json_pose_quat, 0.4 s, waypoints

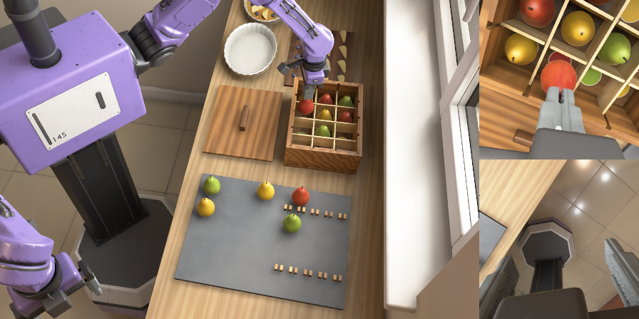R 553 -207 400, 0 0 -100, 0 -100 0, 94. L 283 609 143, 0 0 -100, 86 -51 0, 3. Base. Camera 929 -111 1205, -45 33 -83, 60 80 -1
{"right": {"position": [0.553, -0.207, 0.400], "rotation": [0.000, 1.000, 0.000, 0.000], "gripper": 0.094}, "left": {"position": [0.283, 0.609, 0.143], "rotation": [0.001, -0.868, -0.497, 0.001], "gripper": 0.003}, "base": [0.000, 0.000, 0.000]}

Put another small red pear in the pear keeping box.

{"right": {"position": [0.553, -0.207, 0.399]}, "left": {"position": [0.284, 0.609, 0.092], "rotation": [0.001, -0.868, -0.497, 0.000], "gripper": 0.006}}
